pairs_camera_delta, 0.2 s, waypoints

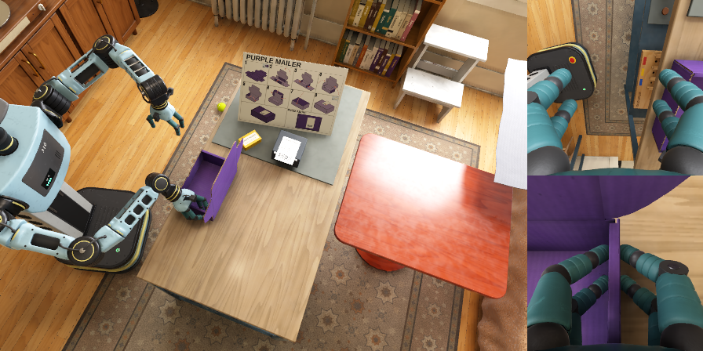R -229 145 1317, 61 54 57, -35 84 -42, 4, tips 19 -10 130, 19 10 131, -19 9 131, -19 -11 131. L -370 -194 1336, -5 43 90, 95 30 -9, 86, tips 19 51 131, 19 -51 131, -19 -51 131, -19 51 131. Base. Camera 2094, 5 -43 -90

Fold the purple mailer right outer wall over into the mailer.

R: position x=+0 y=+0 z=+1 rotation rx=+0.1 ry=+0.1 rz=-0.2 grip=+6 thumb thumb_x=+0 thumb_y=-4 thumb_z=+0 index index_x=+0 index_y=+4 index_z=+0 middle middle_x=+0 middle_y=+4 middle_z=+0 ring ring_x=+0 ring_y=-4 ring_z=+0 | L: position x=+0 y=+0 z=+0 grip=+1 thumb thumb_x=+0 thumb_y=+0 thumb_z=+0 index index_x=+0 index_y=+0 index_z=+0 middle middle_x=+0 middle_y=+0 middle_z=+0 ring ring_x=+0 ring_y=+0 ring_z=+0 | base forward=+0 left=+0 turn_left=+0.0
